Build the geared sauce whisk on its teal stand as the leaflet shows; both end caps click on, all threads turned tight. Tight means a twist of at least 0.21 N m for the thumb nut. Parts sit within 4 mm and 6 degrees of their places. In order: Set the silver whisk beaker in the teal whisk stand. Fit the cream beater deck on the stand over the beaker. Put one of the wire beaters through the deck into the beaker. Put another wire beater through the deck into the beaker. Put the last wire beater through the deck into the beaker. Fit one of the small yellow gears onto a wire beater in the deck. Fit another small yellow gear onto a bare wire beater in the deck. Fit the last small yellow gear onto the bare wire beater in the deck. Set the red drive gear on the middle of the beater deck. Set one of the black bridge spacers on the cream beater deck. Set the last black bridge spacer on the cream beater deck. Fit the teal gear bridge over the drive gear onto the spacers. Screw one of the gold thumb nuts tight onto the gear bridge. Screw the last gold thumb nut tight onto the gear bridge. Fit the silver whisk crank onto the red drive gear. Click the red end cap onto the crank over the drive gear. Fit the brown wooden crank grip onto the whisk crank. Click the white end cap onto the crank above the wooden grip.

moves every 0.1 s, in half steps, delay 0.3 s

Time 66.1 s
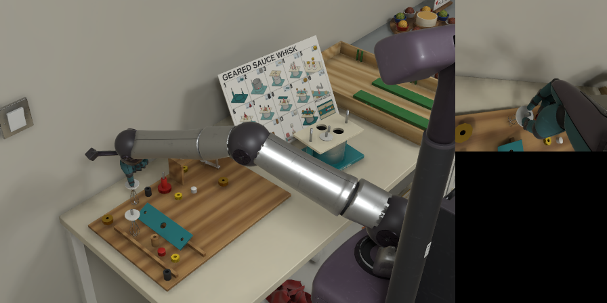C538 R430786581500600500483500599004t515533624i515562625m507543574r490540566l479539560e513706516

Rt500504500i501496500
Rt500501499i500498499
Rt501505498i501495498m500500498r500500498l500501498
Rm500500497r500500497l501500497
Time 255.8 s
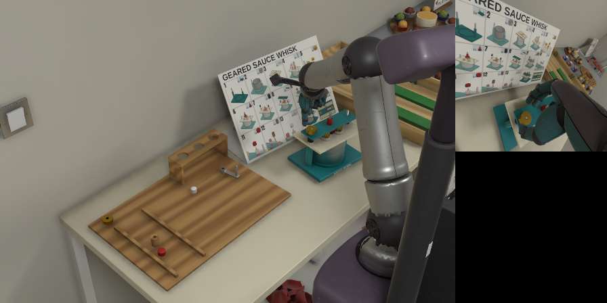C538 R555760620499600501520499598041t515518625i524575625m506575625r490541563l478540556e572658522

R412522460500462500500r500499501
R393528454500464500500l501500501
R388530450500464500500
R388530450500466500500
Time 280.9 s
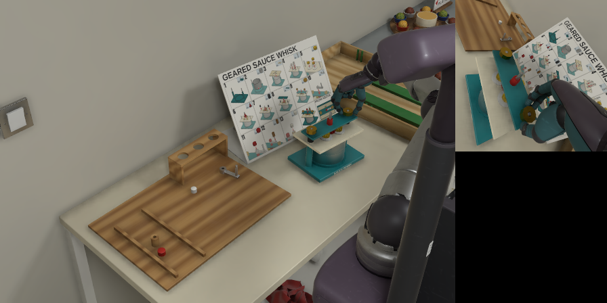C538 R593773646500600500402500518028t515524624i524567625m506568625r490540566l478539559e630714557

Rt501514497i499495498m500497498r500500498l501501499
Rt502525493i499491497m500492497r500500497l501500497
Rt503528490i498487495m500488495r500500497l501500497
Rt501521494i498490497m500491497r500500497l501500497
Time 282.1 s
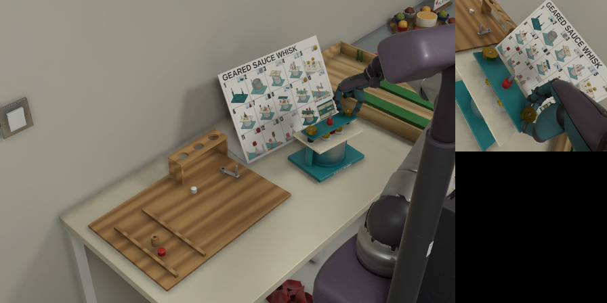C538 R593773646500600499413501549022t514527624i524564625m506565625r490540559l479540553e635707552

R501498498500564500500
R501498498500564500500t505528490i498487496m499486494r500502499l500501499
R501498496500564500500t507530488i498486495m499485493
R501498496501564498500
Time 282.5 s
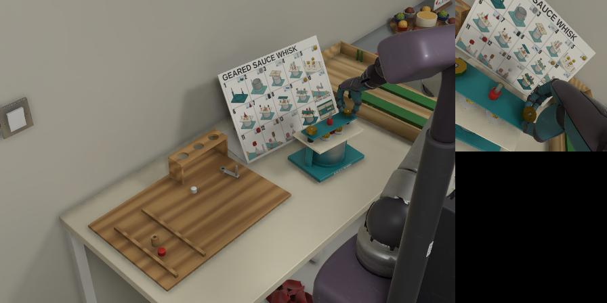C538 R593773646500600500443500582022t513527624i524563625m507566625r490541557l478541551e635693545

R501498496501564498500
R501498496500564500500t508529489
R503498497500556500500
R503496497500542500500
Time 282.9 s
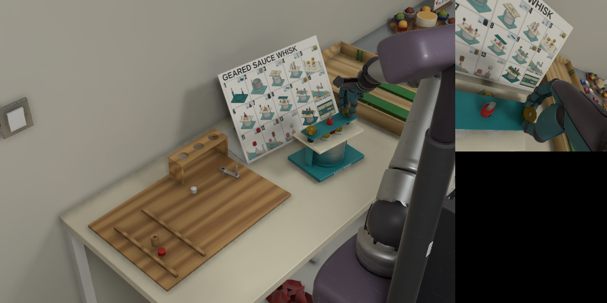C538 R593773646500600500480500598021t512528624i524563625m507566625r490543556l478542551e620680544

R503498497501530498500
R503498497499524497500t511529489i497486495m498483493
R504498495498522499500
R504498495498522499500
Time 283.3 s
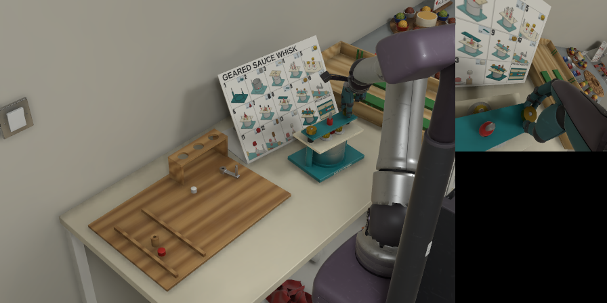C538 R593773646499600500513500599021t511528624i525563625m508567625r490543556l478542551e598673544

R504498495500524500500t512529489
R504498495500524500500
R501498496500494500500
hold
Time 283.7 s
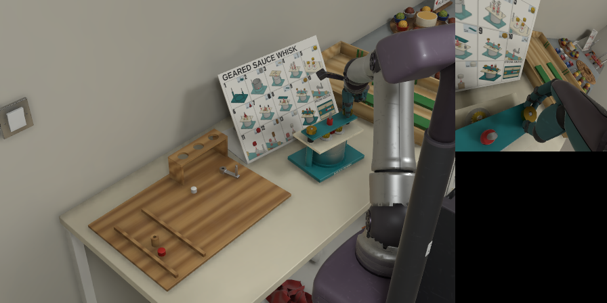C538 R593773646499600500525500597021t512529624i525563625m507567625r490543556l478542551e592672544

R501498496
hold
hold
R501498496500506500500t511531487i497485494m498482492
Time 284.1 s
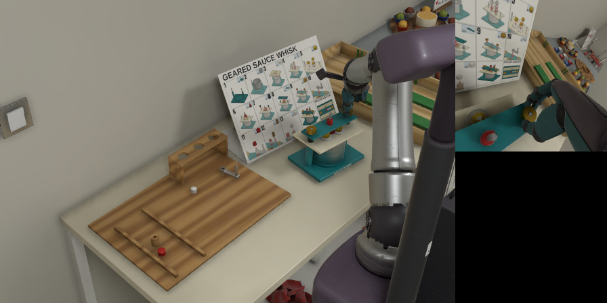C538 R593773646499600500524500597021t514528624i525563625m507567625r490543556l478542551e591672544

R501498496500512500500t511532486i497484494m498481492
R501498496500518500500
R501498496500522500500
R501498496500524500500
R501498496500522500500
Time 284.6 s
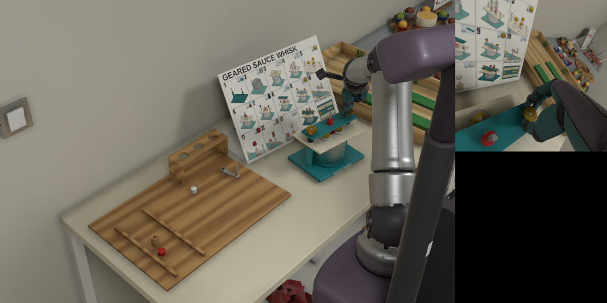C538 R593773646499600500526500597021t515529624i525563625m505567625r490543556l478542551e590672544

R501498496498518499500
R501498498500494500500
hold
R501498496
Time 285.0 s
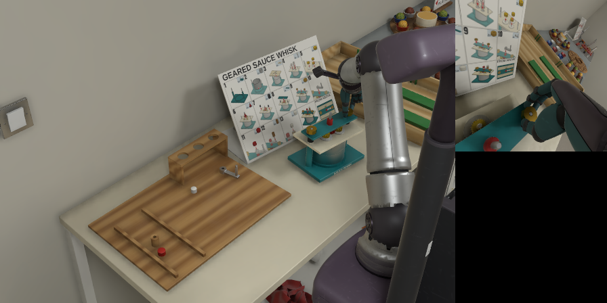C538 R593773646499600500539500592020t516529624i525562625m505567625r490543556l478542551e583673545

hold
hold
Rt504518494i498491497m501489496
R501496496t500502500i500499500m500499500
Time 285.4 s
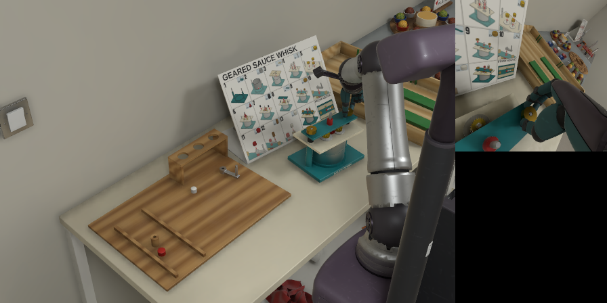C538 R593773646499600500535500594020t517529624i525562625m505566625r490543556l478542551e585673545

R499494496t500498500i500502500m500502500
R499492496t501497500i500504500m499504500
R499478497t501491500i500510500m499508500r500499502l500499501
R499460497t499491500i500511500m500509500r500499504l500499503
R489434494t498494500i499507500m501504500l501498506
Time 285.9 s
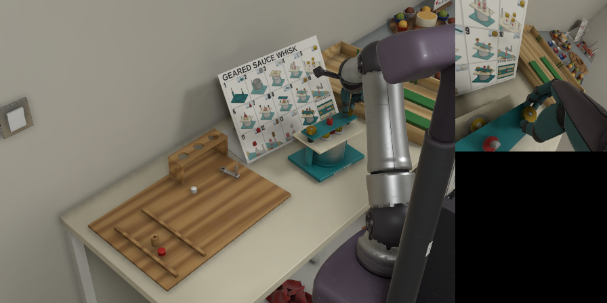C538 R593773646499600500535500594025t516527624i525565625m505569625r490543556l478542551e585673545

R474420489i499502500m502500500r500499506l500500504
R439432480t499500500m501498500l500500502
R409460470r500499505l500500502
R390496464r500500502
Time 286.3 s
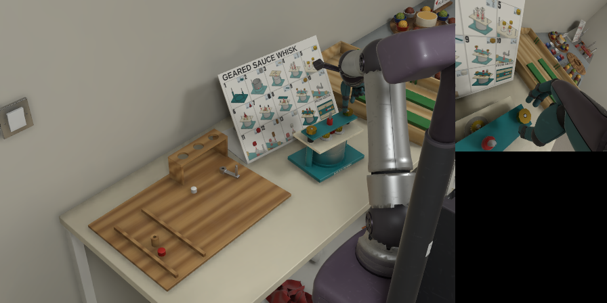C538 R592765646499600500536500593042t516519624i524575625m505577625r490541560l478540555e586670542

R384522462r500500502
R385536460l500500502e434506489
R384540462e434512491
R386540462l501499502e433516493
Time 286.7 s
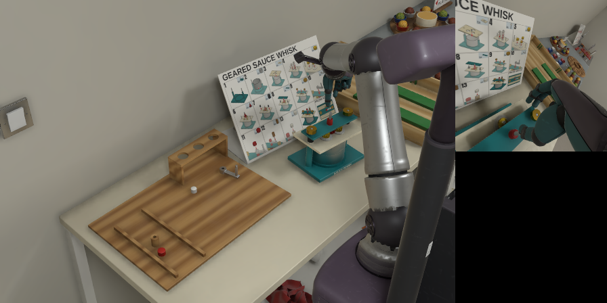C538 R575759641499600500536500593041t515519624i524575625m506575625r491540565l478540557e578666536

R384540462e429520491
R384540462e429524491
R387542460e431528492
R386540462e431530492
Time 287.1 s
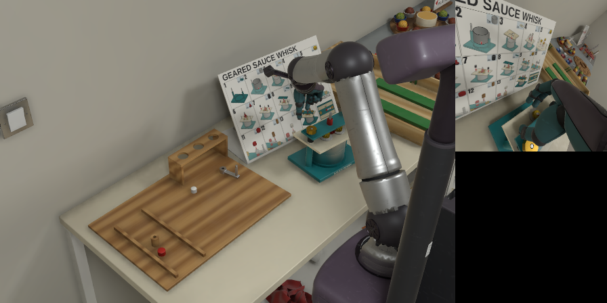C538 R553767635499600500536500593041t515519624i524575625m506575625r491540566l479539560e566668534

R386540462e433534493
R384540462e433538493
R384540462500500500500e435542491
R386540462
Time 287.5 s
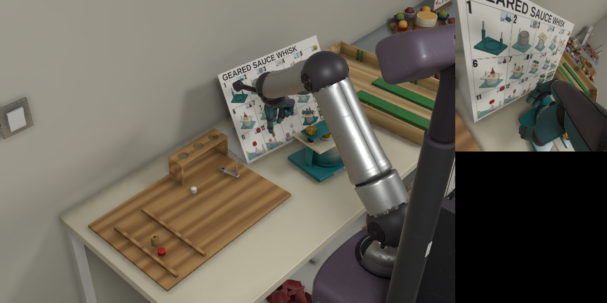C538 R532774628499600500536500593041t515519624i524575625m506575625r491540566l479539560e553672533

R390540464
R399538467500500500500
R415536472
R444536479
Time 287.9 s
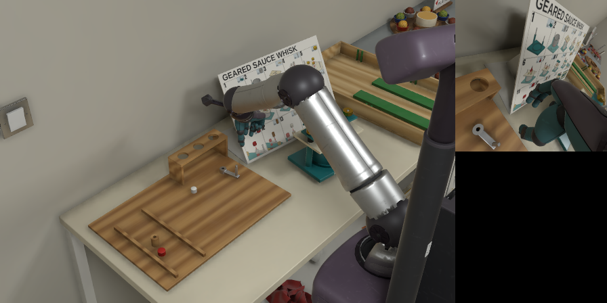C538 R510782622500600500536500593041t515519624i524575625m506575625r491540566l479539560e541679531

R470534488
R491524495
R498510499
hold
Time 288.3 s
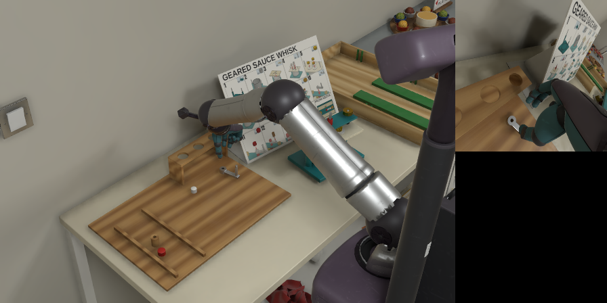C538 R495789617500600500536500593041t515519624i524575625m506575625r491540566l479539560e532688530

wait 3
R504500501
R506500502
hold
hold
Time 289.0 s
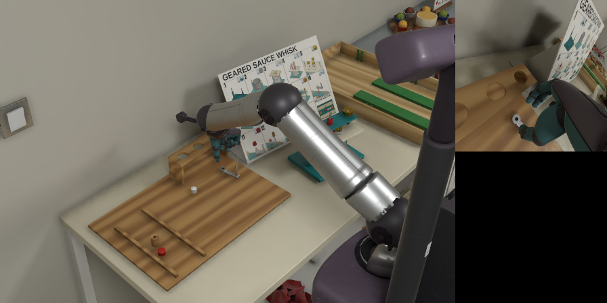C538 R494791617500600500536500593041t515519624i524575625m506575625r491540566l479539560e530690530

hold
R503510499t500504500i500496500m500496500
R503522499t500507499m500496499r500500499l500500499
R503536499498500499500t500503500m500497500r499500500
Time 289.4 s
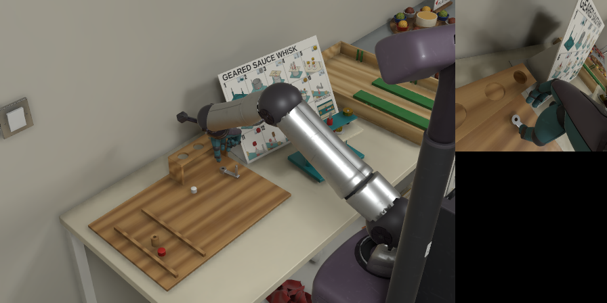C538 R495792618500600500536500593041t515519624i524575625m506575625r491540566l479539560e530690530

R503544499t500508499i499496499m500496499r499500499
R503548499t500498501i499500500m500501500r500500501
R503546499t500498500i500501500m500501500
R503540499t500496501l500500501
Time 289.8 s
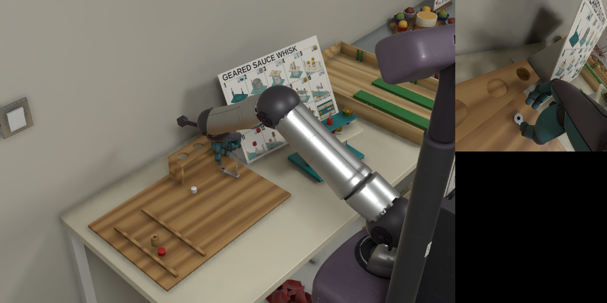C538 R495796617500600500536500593032t515523624i524571625m506571625r490540566l479539559e529692531

R503532499
R503520499
Rr500500499
hold
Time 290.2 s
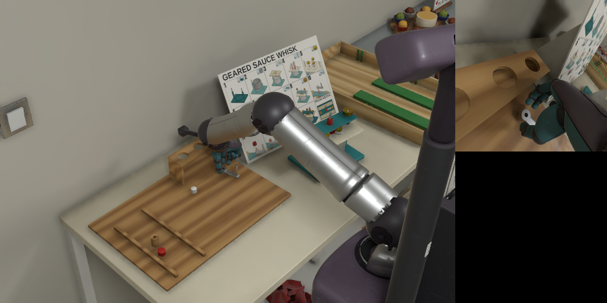C538 R495805617500600499536500593034t515522624i524571625m506571625r490540567l479539560e527698532

hold
Rt500506500i500496500m500496500
hold
Rt500506500i500496500m500496500
Rt500505500i500496500m500496500
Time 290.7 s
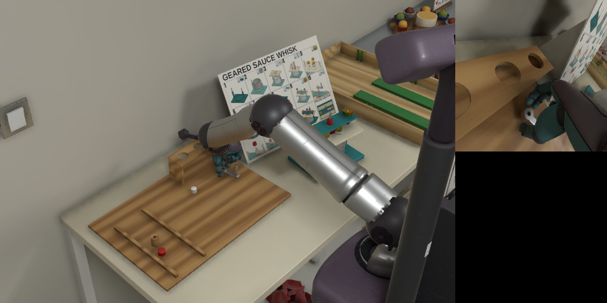C538 R495807617500600500536500593034t515522625i524571625m506571625r490540566l479539560e526699533

Rt500505500i500496500m500496500
Rt500505500i500496500m500496500
Rt500505500i500496500m500496500
Rt500500499i500501500m500496500
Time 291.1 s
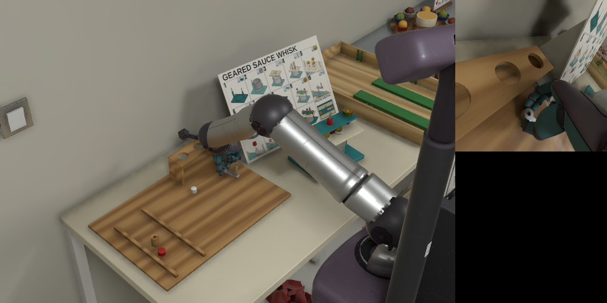C538 R495807617500600499536500593021t515530625i524565625m506566625r490540566l479539560e526699533

Rt500502499i500499500m501500500
Rt501511497i499495499m500497499r500500499l500500498
Rt501518495i499492498m500494497r500500497l501500497
Rt501515496i499493498
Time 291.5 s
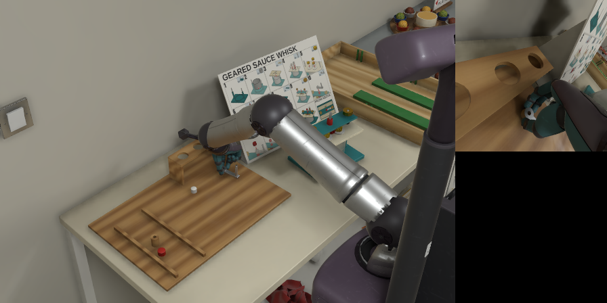C538 R495807617500600499536500593017t515531624i524564625m506562625r490540566l478539560e526699533

R502496501t501515495i499492497m499493497r500500497l501501497
R502482501m499492497r500500497
R502464501t501516495r500500497l500500498e515478501
R508438501i498492498r500500497l500500498
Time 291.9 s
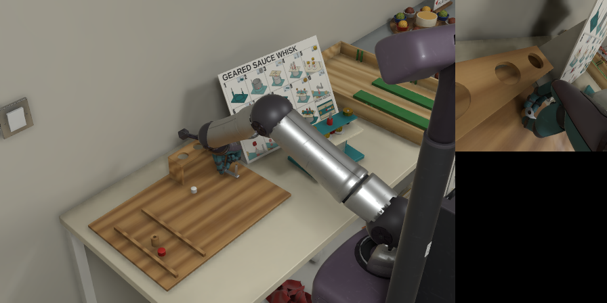C538 R495807617500600499536500593013t515534624i524563625m506562625r490540563l479539557e526699533

R518418502t501516494m500492496r500500497l500500498
R538404506l500501498
R556404510500498500500t501517494i498491497r500501498l500501498
R559424513500490500500
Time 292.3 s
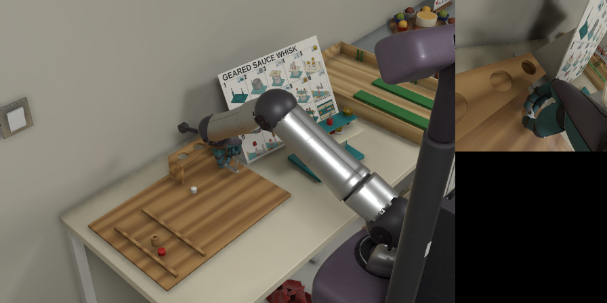C538 R496797618500600500536500593012t515535624i524562625m505562625r491540559l479540554e530693532

R551450511500482500500l500501499
R542470507500472500500t501518494m500491497r499501499l500501499
R540478507500464500500t501518493i498490497m500491496
R557474512500460500500t501519493r499501499
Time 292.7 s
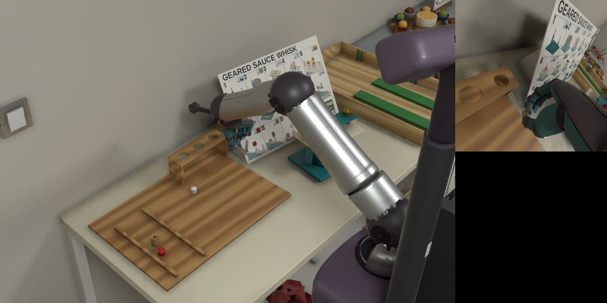C538 R506783619500600500531500595012t515535624i524562625m505562625r491541557l478541552e538681530

R578466517500458500500r500502499
R592458520500458500500m500490496
R599456520500458500500t501520492i498489496
R601456521500458500500
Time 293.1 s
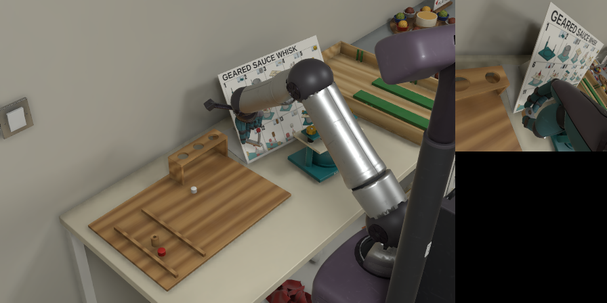C538 R513779621500600500510500599012t515535624i523562625m505562625r490542556l478542551e545675530

R601456521500458500500
R601456521499458502500
R601456521498458499500
R602454523500458500500e668518520
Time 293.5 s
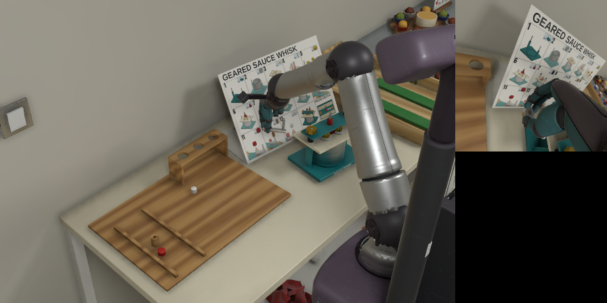C538 R531771625501600500483500599012t515535624i523562625m505562625r490543556l478542551e566667534

R602454523500458500500
R603454521499458502500
R601454521499458502500
R595458519499458502500
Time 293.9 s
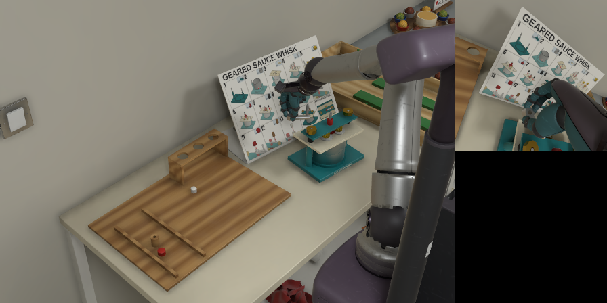C538 R552763629501600499455501589012t515535624i523562625m505562625r490543556l478542551e603668538

R589462517500458500500
R577480515500464500500
R564500511500474500500
R540520505500486500500
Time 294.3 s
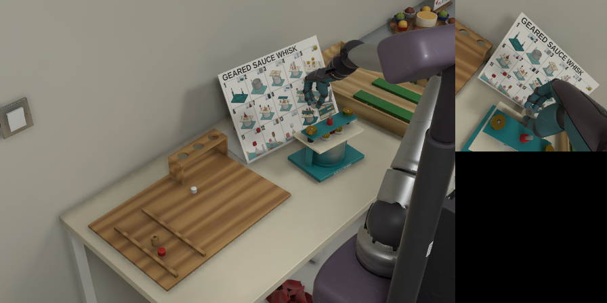C538 R567756632501600499436501576012t515535624i523562625m505562625r490543556l478542551e621674538

R518528502500494500500
R506522500
R503512499
Rt500519493m501489495
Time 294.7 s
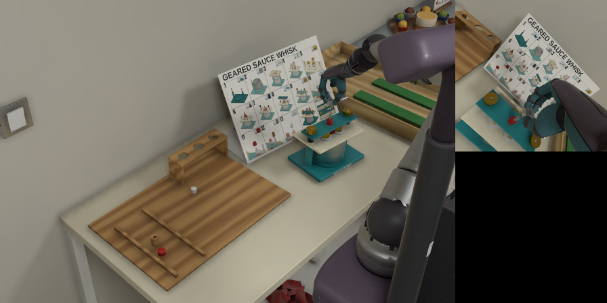C538 R578756634501600499425501566012t515535624i523562625m505562625r490543556l478542551e632683539

R499500496
hold
hold
hold
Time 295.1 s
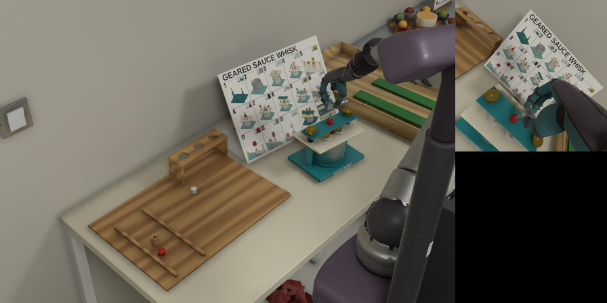C538 R578759635501600499424501566012t515535624i523562625m506562625r490543556l478542551e632684540

hold
hold
R497498495
hold
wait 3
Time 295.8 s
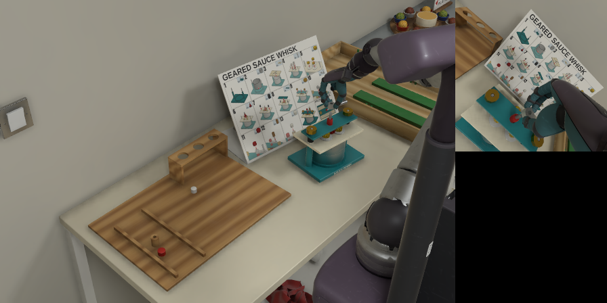C538 R578759634501600499425501566012t515535624i523562625m506562625r490543556l478542551e632684540

R499500496504496499500
R500504494506494500500
R500508494506492500500
R500510494506492500500
R500510494506492500500
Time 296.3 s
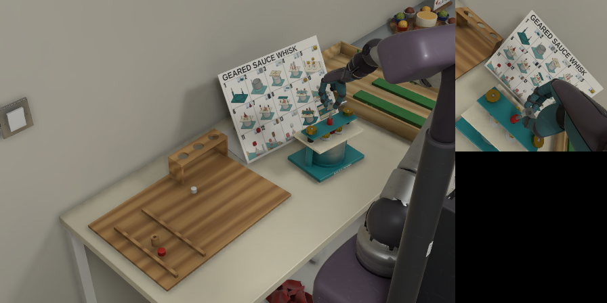C538 R578759634501600501424500565012t515535624i523562625m506562625r490543556l478542551e632684540

R502508494506494500500
R502508494504496499500
R501510496
R499512497
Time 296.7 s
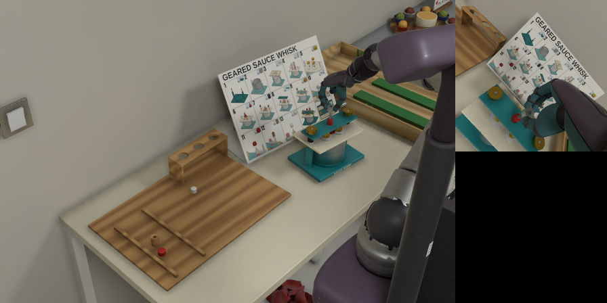C538 R578761634501600505421498561012t515535624i523562625m506562625r490543556l478542551e635685539

R499512497
R499510497
R499510497
R499510497
